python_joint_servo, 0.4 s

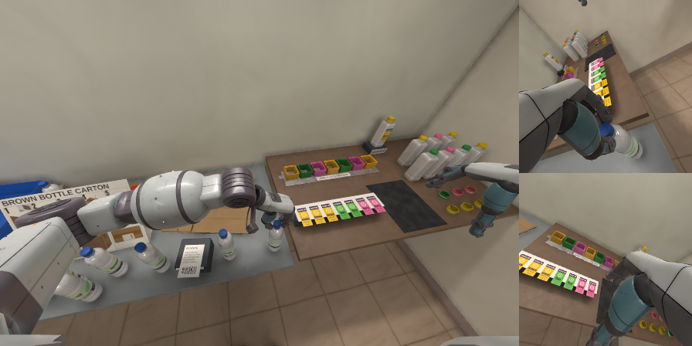R joints 23 139 -46 137 52 -7 70, 391 -505 1152, 0 0 -100, 100 0 0, 119, tips 21 -14 152, 30 130 154, 6 130 155. L joints 64 39 -75 130 51 -65 18, 434 -61 971, 0 0 -100, -37 93 0, 27, tips 22 -33 153, 33 -79 155, 9 -81 155. Torso joints 550. Base. Head 0 46. Camera 134 0 1531, 70 0 -72, 0 -100 0
right.servo_j([0.394, 2.419, -0.805, 2.393, 0.905, -0.125, 1.220])
right.gripper.move(0.119)
right.move_thumb(0.021, -0.014, 0.152)
right.move_index(0.030, 0.130, 0.154)
right.move_middle(0.006, 0.130, 0.155)
left.servo_j([1.121, 0.683, -1.314, 2.271, 0.894, -1.128, 0.307])
left.gripper.move(0.027)
left.move_thumb(0.022, -0.033, 0.153)
left.move_index(0.033, -0.079, 0.155)
left.move_middle(0.009, -0.081, 0.155)
torso.move(0.550)
base.move(0.000, 0.000, 0.000)
head.move(0.002, 0.798)

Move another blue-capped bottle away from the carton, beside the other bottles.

left.gripper.move(0.007)
left.move_thumb(0.022, -0.040, 0.152)
left.move_index(0.033, -0.072, 0.154)
left.move_middle(0.009, -0.075, 0.153)
